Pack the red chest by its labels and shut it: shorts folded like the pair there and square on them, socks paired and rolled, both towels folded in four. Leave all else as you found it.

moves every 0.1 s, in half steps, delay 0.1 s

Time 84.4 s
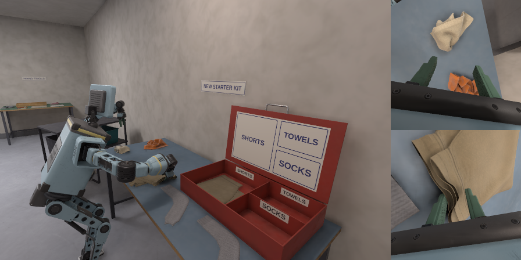C515 R443672573474583549450445567036e404618492 L314615731500600500498500600070e246595721

R505476477480500484500e498482496
R493456478478500482509e494480489
R488448475477500484500e494478489
R485446478477498484504
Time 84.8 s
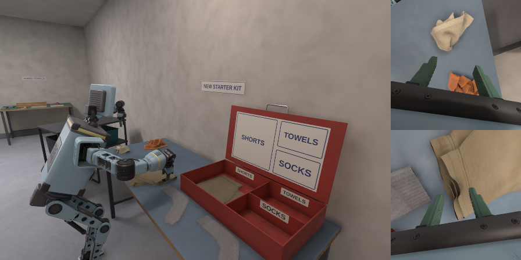C515 R444667568483592535445462574050e404615490 L314615731500600500498500600070e246594721

R466438487481498488500
R445432495484500494504
R435428500486500495500
R432428500487498496504
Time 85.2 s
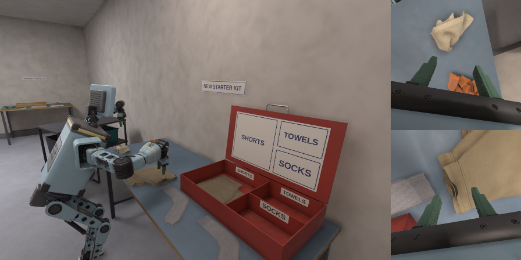C515 R439656564492597523442477578058e402611488 L314615731500600500498500600070e246594721

R433428498487498496500
R435428500486500498504
R434428501486500498500
R434428501487498496504
